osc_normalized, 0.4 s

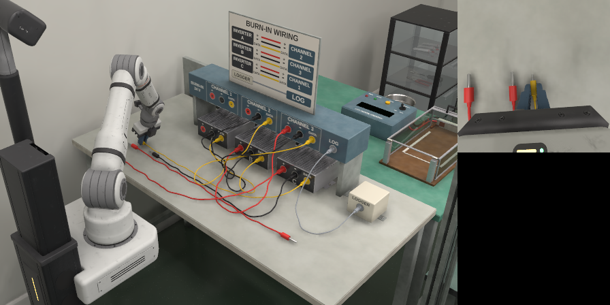R 541 453 16, 1 43 -90, 100 -2 0, 11. Camera -623 -1156 1173, 61 59 -53, 69 -73 -1

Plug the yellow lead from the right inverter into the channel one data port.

[0.097, -0.179, 0.301, 0.002, -0.002, -0.224, 1.00]
